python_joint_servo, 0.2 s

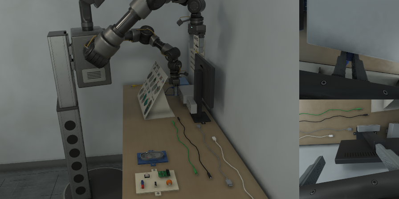R joints 139 20 -135 79 -77 49 137, 565 -284 455, 0 0 -100, 0 100 0, 110. L joints 91 8 -126 69 -56 12 -35, 604 144 52, 1 -1 -100, -17 -99 1, 13. Torso joints 729. Base. Camera -31 -1633 755, 23 90 -37, 96 -26 -4
right.servo_j([2.428, 0.345, -2.357, 1.387, -1.346, 0.850, 2.384])
right.gripper.move(0.110)
left.servo_j([1.588, 0.141, -2.193, 1.202, -0.976, 0.218, -0.615])
left.gripper.move(0.013)
torso.move(0.729)
base.move(0.000, 0.000, 0.000)

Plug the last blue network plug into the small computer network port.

right.servo_j([2.426, 0.343, -2.359, 1.383, -1.346, 0.852, 2.381])
left.servo_j([1.585, 0.128, -2.199, 1.163, -0.973, 0.236, -0.633])
left.gripper.move(0.000)
